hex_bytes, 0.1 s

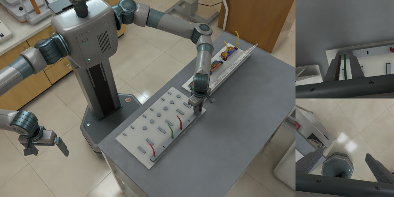R -490 1050 479, 0 100 0, -100 0 6, 128. L 195 1269 800, 2 100 -2, -70 0 -71, 24. Base. Camera 1316, -5 81 58, 100 7 0

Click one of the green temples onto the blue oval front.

8008008008008008000008047FF7FD803809800FFF800800800
